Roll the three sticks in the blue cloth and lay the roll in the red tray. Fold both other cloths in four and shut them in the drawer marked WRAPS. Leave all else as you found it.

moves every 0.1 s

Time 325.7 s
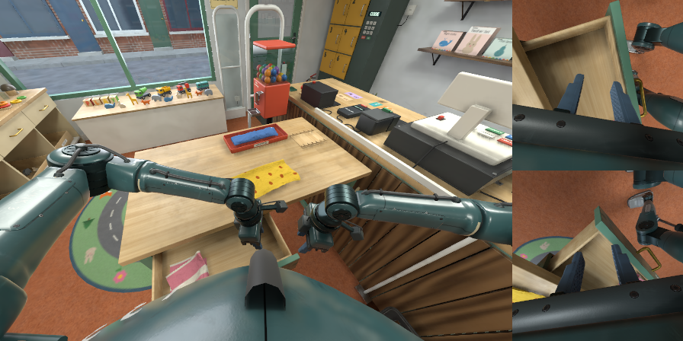C544 R531629304479598502489500401040e613562279 L502629308521598498489500401040e417556308 E502544

hold
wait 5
B495496507
B486489519
B479484528
B480484527
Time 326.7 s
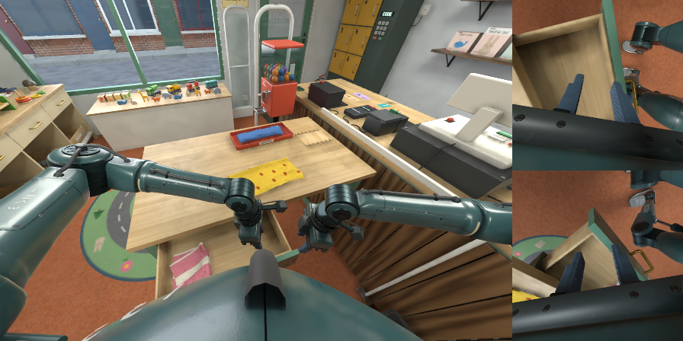C544 R531629304479598502489500401040e613562279 L502629308521598498489500401040e417556310 E502544

B488490516
B499494505
B506492499
B509485499
B511477500
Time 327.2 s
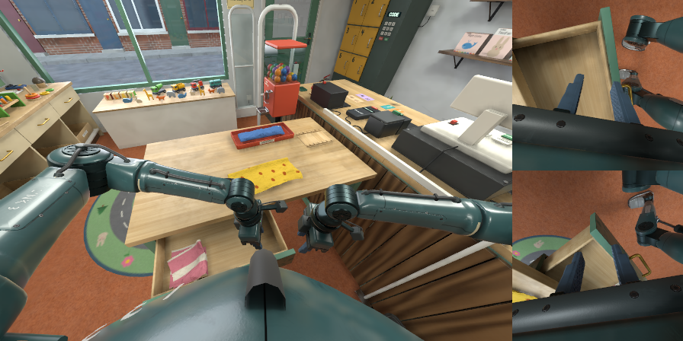C544 R532629304479598502489500401040e612562278 L502629308521598498489500401040e416556307 E502544

B513471500
B514468500
B515467500
B515468500
B513471500
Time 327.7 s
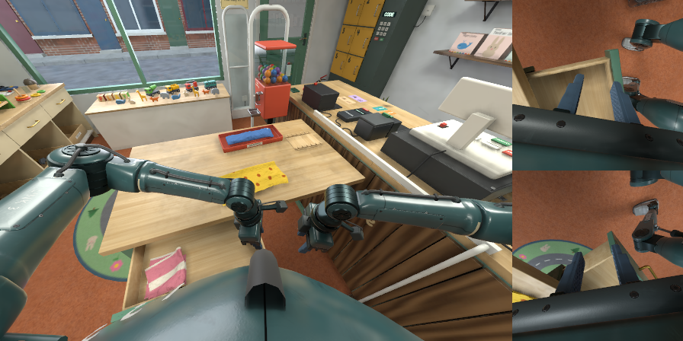C544 R531629304479598502489500401040e611562278 L502629307521598498489500401040e415556307 E502544

B511476501
B508482501
B505489500
hold
hold
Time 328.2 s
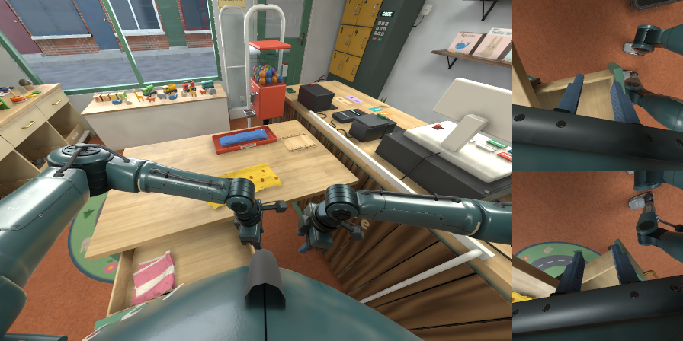C544 R531629304479598502489500401040e613562279 L502629307521598498489500401040e417556308 E502544

hold
hold
hold
hold
hold
R494499511500505500500 L485497510501505501500
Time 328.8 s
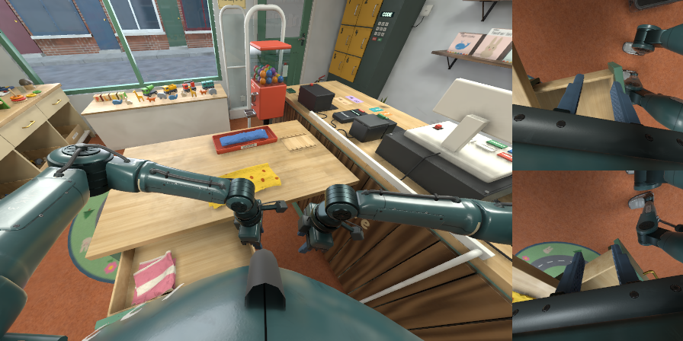C544 R531629304479598502489500401040e613562279 L502629307521598498489500401040e417556308 E502544

R488497522500511501503 L470494520501511503503
R485496526501513501500 L462493524501513504500
R486497526501513501500 L463493523501513504500
R486497526501513501500 L464493523501513503500
R486497526501513501503 L464493524501512503500
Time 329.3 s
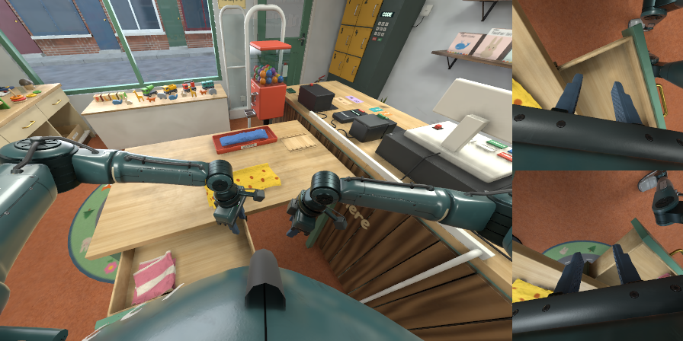C544 R524627317479597507467500406043e606564286 L483626319514599496467501406043e405550304 E502544

R486496526501512501500 L464493524502512504500
R487496526500512501500 L464492524502513504503e486488493
R486497526500513501500 L464493523501513504500e485488492
R485497526501513501503 L465494523501513503503e488490493
R481500527502514501500 L469497523502514503500
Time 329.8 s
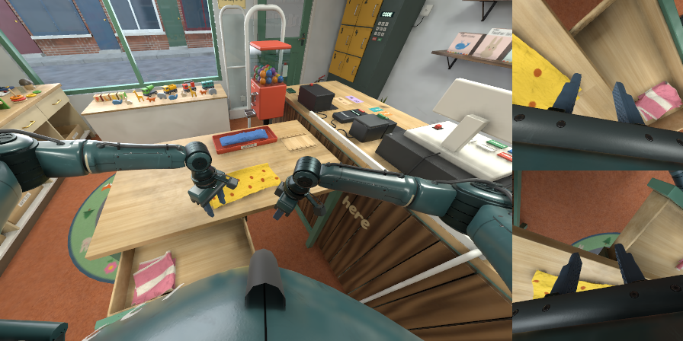C544 R517626331479597513446499416049e596565293 L464622332507600496446500416047e397545300 E502544

R477502528502515501500 L475499523502515502500
R474504528502515501500 L479501522502516502500
R474503529503515501500 L480502522502516501500
R474503528503515502500e468502512 L479502521502515501500
R474503529502515502503e467501511 L479501521502515501504
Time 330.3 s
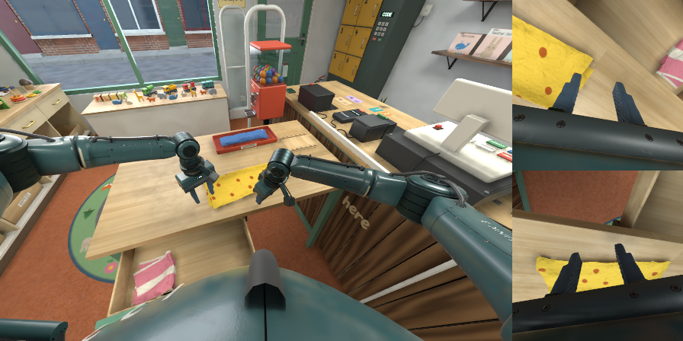C544 R503627347482596521424501435049e579568300 L452623344503600497424501434047e395544299 E502544

R475503529502515502500e465501510 L479501522502515502500
R475503529503516501505 L479501523502516502500
R475503528503516501500 L479501522502516501500
R476503526503514502500 L481501520501514501500
R485501517502508501500 L488501513501509501500
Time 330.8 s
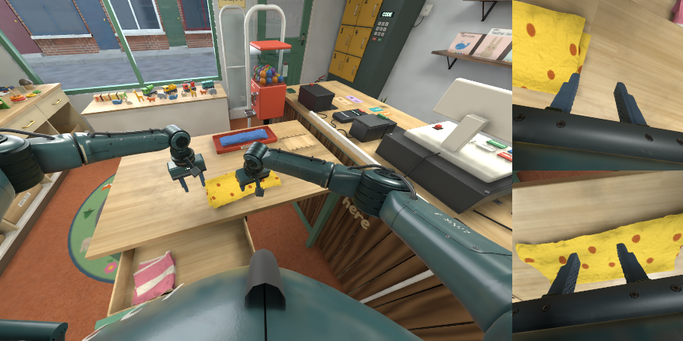C544 R490629361487595529409500458054e559568304 L441623355501600499409500458051e396545299 E502544

R495500506501503500500
hold
hold
hold
hold
L500499500
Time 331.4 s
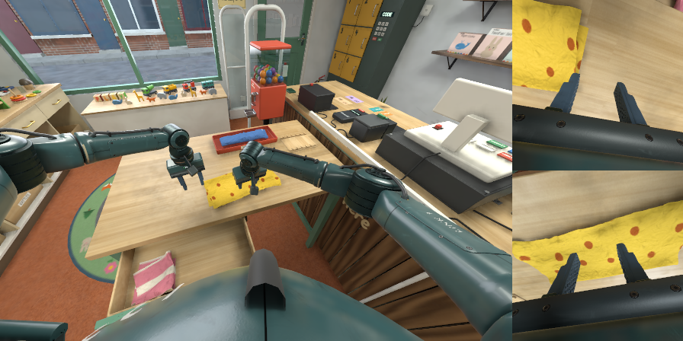C544 R488629363488594530408500461054e557568304 L440623356500600500408500461051e396545299 E502544

L500499499
hold
hold
hold
R499507502
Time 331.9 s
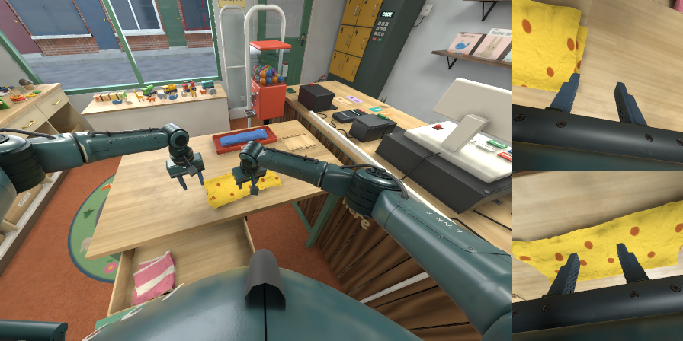C544 R488629363488594530408500461054e557568304 L440623356500600500408500461051e396545299 E502544

R497513504
R496517504500499500500
R496516503
R498512502
R499508501
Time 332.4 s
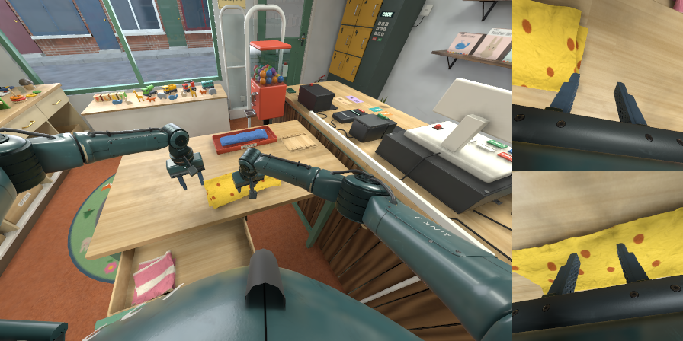C544 R487637365487595530408500460054e552571303 L440623356500600500408500461051e396545299 E502544

R500508501
R500508501
R500508501
R500507500
R500504500
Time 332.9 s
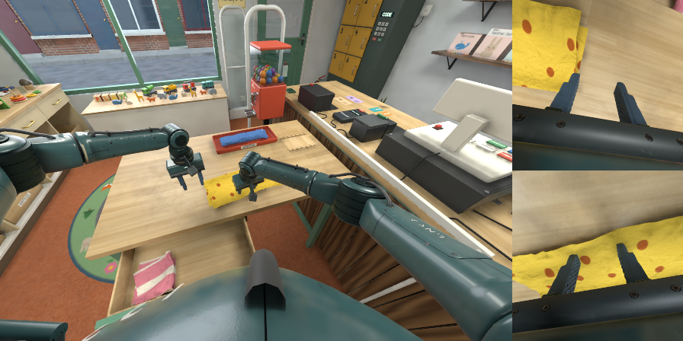C544 R487640365487594530408500460054e551573302 L440623356500600500408500461051e396545299 E502544

hold
hold
R500503500500500500496
hold
hold
R501503500499500499497
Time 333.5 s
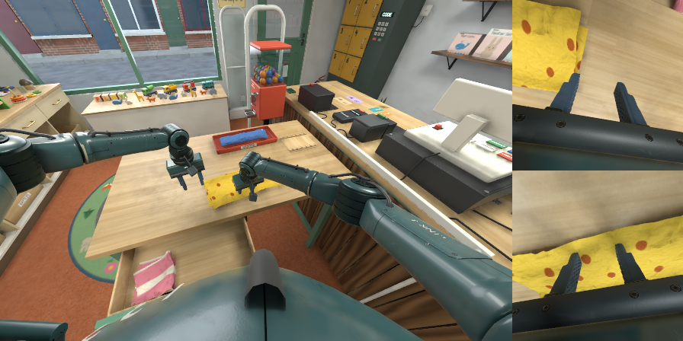C544 R486640365486594530408500460048e551573302 L440623356500600500408500461051e396545299 E502544

hold
hold
hold
R501503500500500500496
hold
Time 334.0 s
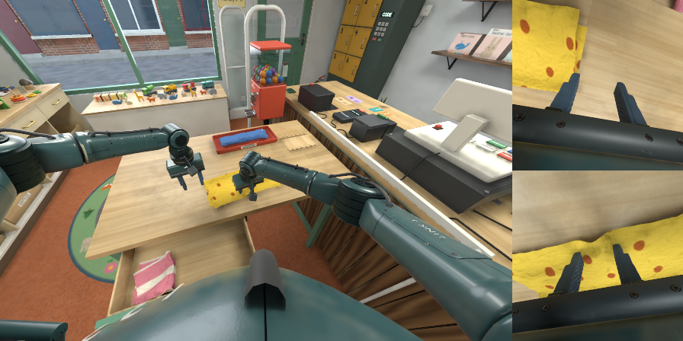C544 R486640365486594530408499460044e551573302 L440623356500600500408500461051e396545299 E502544

hold
hold
R501503500500500499494
hold
R501503500500500499497
hold
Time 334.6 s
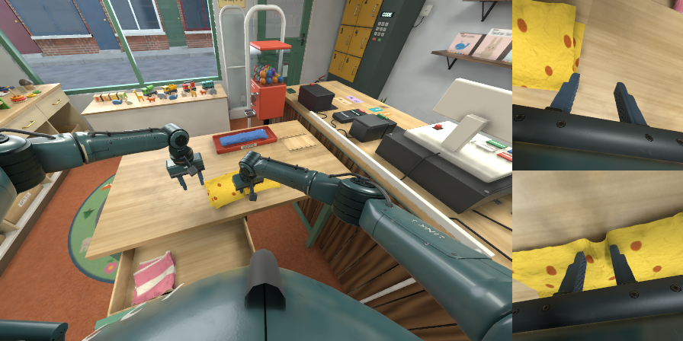C544 R486640365487594530409500460035e551573302 L440623356500600500408500461051e396545299 E502544

R501503500500500500496
hold
hold
hold
R501503500500501499494
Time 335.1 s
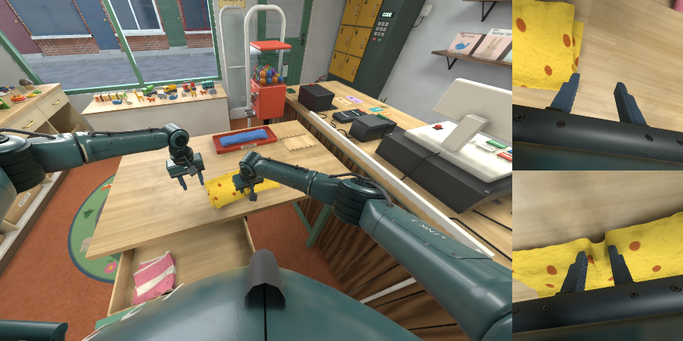C544 R486640365486594530408500460027e551573302 L440623356500600500408500461051e396545299 E502544

hold
R501503500500500500497
hold
R501503500499500500496
hold
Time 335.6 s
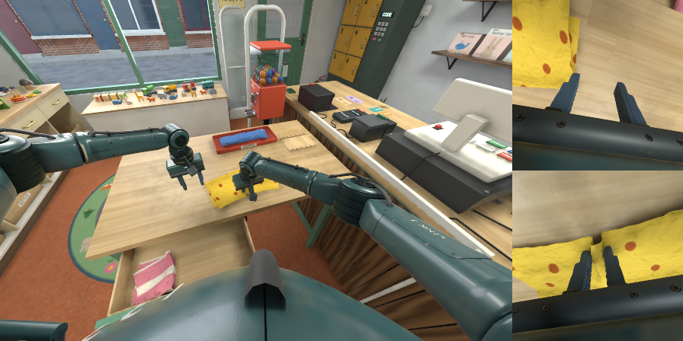C544 R486640365486594530408499460019e551573302 L440623356500600500408500461051e396545299 E502544

R501502499500500499500
hold
R501502500500500500493
hold
hold
hold
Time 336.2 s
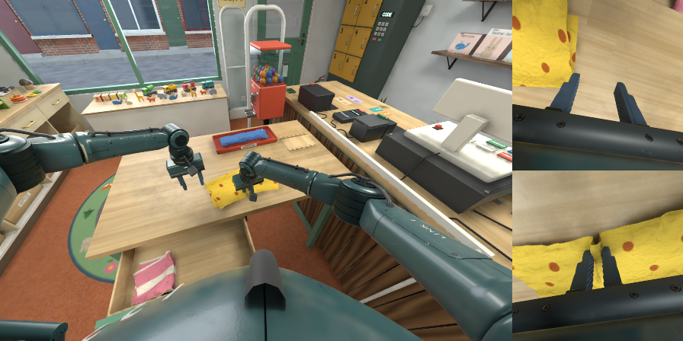C544 R486640365486594530409500460014e551573302 L440623356500600500408500461051e396545299 E502544

R501502500500500499495
hold
hold
hold
R501502500499501500494
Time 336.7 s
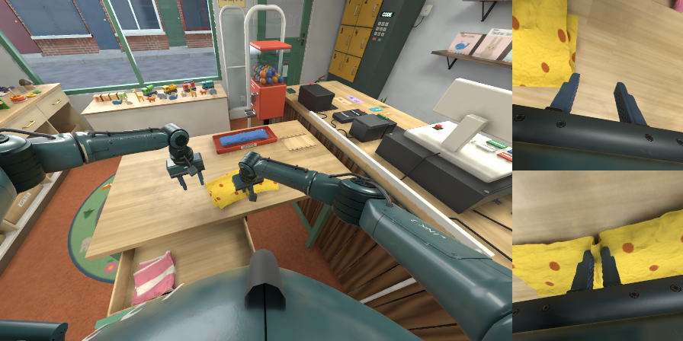C544 R486640365487594530409500460011e551573302 L440623356500600500408500461051e396545299 E502544

hold
R501503500500500500495
R501503500500500500495
R501504500500500500495
hold
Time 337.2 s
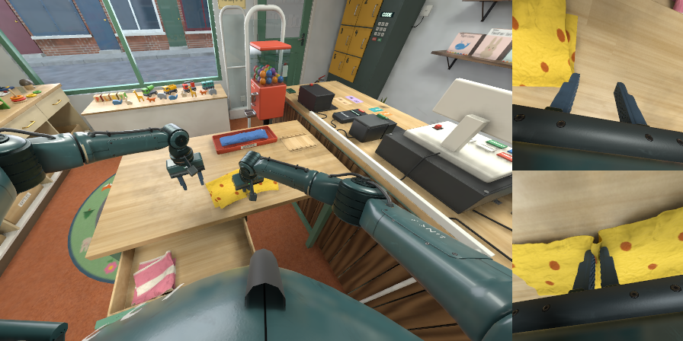C544 R486640365486594530408500460009e551573302 L440623356500600500408500461051e396545299 E502544

R502504500500500499495
R502504500499500499495
hold
hold
R501502500
R501500499
